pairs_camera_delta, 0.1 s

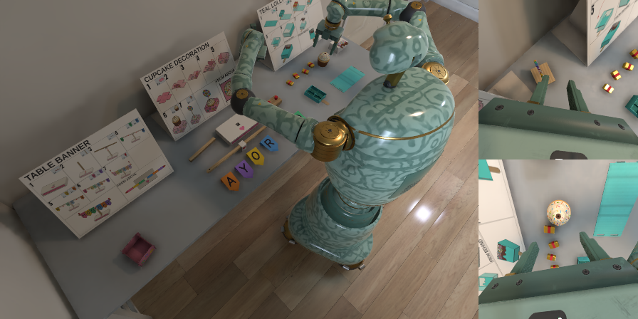R 405 -537 1455, -5 51 86, 82 51 -25, 80. L 63 -465 1379, 5 -2 100, 97 23 -5, 36. Base. Camera 1096, 0 -51 -86

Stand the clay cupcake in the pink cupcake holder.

R: position x=+23 y=-10 z=+18 rotation rx=-0.8 ry=+4.5 rz=+2.7 | L: position x=-18 y=-20 z=-4 rotation rx=+2.9 ry=-6.5 rz=-13.8 | base forward=+0 left=+0 turn_left=+0.0
